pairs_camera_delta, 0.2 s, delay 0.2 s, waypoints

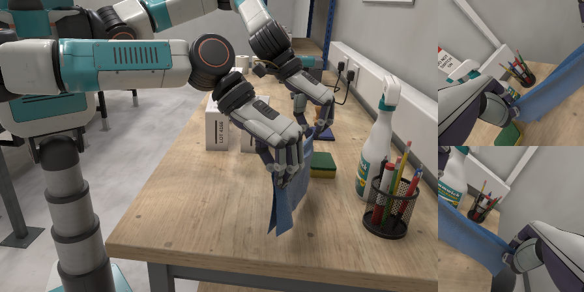R 105 50 532, 12 93 35, 87 8 -49, 0, tips 22 42 121, 21 57 122, 4 55 123, -12 56 119, -28 57 107. L 208 -29 704, 6 92 39, -88 -14 46, 0, tips 21 -42 121, 21 -58 122, 4 -55 123, -13 -56 119, -28 -57 107. Camera 1319, 0 -91 -42

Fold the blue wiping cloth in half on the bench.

R: position x=+5 y=+1 z=-1 rotation rx=+0.5 ry=-1.5 rz=-1.0 thumb thumb_x=+0 thumb_y=+3 thumb_z=-1 index index_x=+0 index_y=-1 index_z=+0 middle middle_x=+0 middle_y=+1 middle_z=+1 ring ring_x=+0 ring_y=+0 ring_z=+0 little little_x=+0 little_y=+1 little_z=+0 | L: position x=+0 y=+0 z=+0 rotation rx=+0.2 ry=-0.3 rz=-0.2 thumb thumb_x=+0 thumb_y=-3 thumb_z=-1 index index_x=+0 index_y=+2 index_z=+0 middle middle_x=+0 middle_y=+0 middle_z=+0 ring ring_x=+0 ring_y=+0 ring_z=+0 little little_x=+0 little_y=+0 little_z=+0
